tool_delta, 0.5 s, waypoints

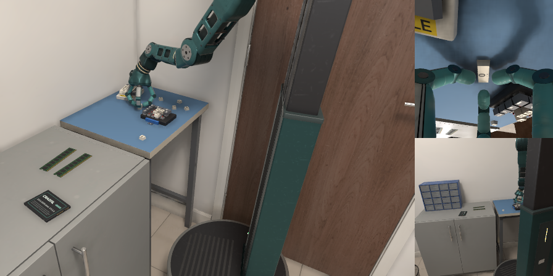R -232 622 1244, 1 97 -26, 90 -13 -42, 27, tips 0 -22 137, 19 11 136, -19 11 137. Base. Camera 632, 5 52 86, 100 -9 0

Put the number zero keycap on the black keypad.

R500500502500500500491t500506500i496498500m505497500 B500500500
